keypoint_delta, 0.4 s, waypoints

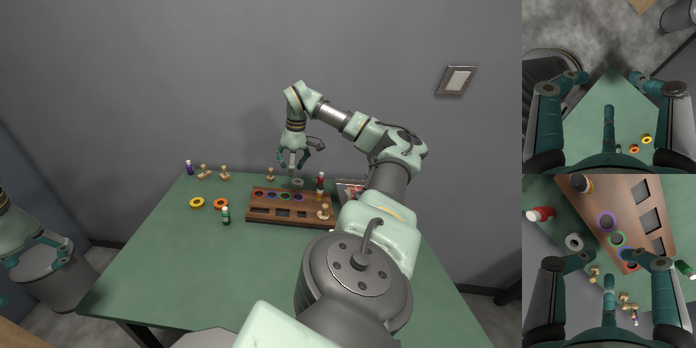R 107 385 595, 1 100 5, -94 2 -35, 43, tips 0 -30 147, 25 15 146, -26 15 147. L -422 352 196, -20 98 -4, -88 -17 44, 67, tips 0 41 146, 36 -21 147, -36 -21 146. Base. Head -60 34. Camera 535, 0 57 82, 100 0 0

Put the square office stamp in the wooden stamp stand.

R436539614505497515498500509t500500500i500500500m500500500 L500500500496499502504501498t500501500i500500500m500500500 B500500500
